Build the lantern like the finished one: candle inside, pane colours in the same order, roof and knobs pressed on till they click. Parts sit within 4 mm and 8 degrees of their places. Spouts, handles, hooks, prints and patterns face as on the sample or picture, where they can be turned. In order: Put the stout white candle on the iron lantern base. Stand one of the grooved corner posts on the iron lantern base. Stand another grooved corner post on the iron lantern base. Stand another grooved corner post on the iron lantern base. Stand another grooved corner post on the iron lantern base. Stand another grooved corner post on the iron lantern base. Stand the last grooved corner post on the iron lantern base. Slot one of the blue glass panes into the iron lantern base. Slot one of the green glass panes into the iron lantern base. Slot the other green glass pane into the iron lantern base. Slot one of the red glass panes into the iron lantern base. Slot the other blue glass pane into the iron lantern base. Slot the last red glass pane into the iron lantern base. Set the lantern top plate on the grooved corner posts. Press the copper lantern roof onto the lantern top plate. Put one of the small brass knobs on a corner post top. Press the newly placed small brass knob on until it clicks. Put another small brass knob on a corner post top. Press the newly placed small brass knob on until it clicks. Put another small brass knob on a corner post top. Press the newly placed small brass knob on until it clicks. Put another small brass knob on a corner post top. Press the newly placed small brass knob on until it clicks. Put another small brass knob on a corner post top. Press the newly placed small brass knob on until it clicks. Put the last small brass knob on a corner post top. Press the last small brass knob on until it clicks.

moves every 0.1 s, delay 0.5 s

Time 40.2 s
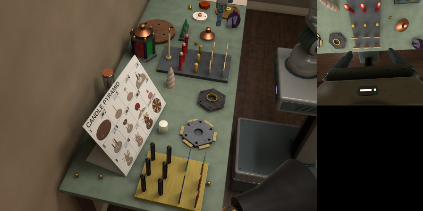C550 R571715566499600500520500598110e642623526

hold
R500497500
R500491500e500491500
R500482500e500482500
R500476500e501477500
R500474500e502478500
R500476500e501479500
R500478500e500479500
R500480500e499479500
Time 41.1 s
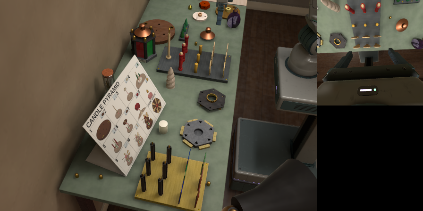C550 R571713565500600500520500598110e642622526

R500484500e498479500
R500492500e497486500
hold
hold
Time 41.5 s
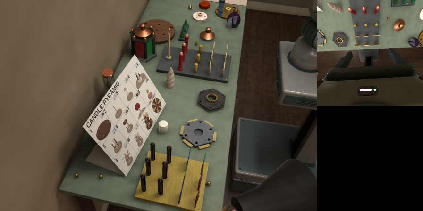C550 R571702565499600500520500598110e643613526

hold
hold
R505508511500504500460
R510518522500508500460
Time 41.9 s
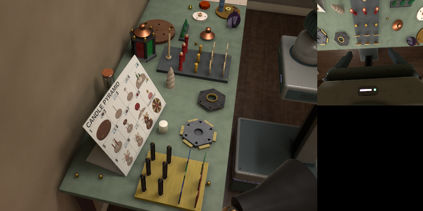C550 R571697565499600500520500598110e642605526

R515527533500512500460
R517532538500515500500
R519535541500516500500
R519535542500516500500
